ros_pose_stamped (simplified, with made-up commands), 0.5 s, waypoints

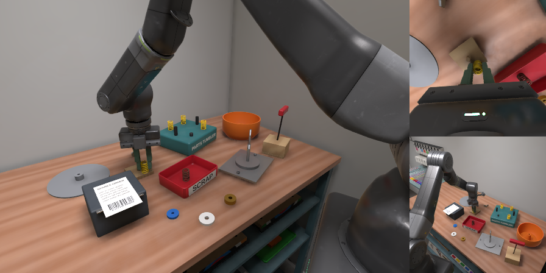R 660 -30 39, 0 0 -100, -71 -70 0, 20. Base. Camera 183 348 402, 50 -76 -42, -83 -56 0
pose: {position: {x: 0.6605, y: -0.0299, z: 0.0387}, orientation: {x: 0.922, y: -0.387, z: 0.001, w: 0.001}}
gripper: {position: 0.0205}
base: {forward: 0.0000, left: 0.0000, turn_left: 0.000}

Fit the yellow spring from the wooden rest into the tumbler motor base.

pose: {position: {x: 0.6606, y: -0.0348, z: 0.0706}, orientation: {x: 0.922, y: -0.387, z: 0.001, w: 0.001}}
gripper: {position: 0.0004}
base: {forward: 0.0000, left: 0.0001, turn_left: 0.000}
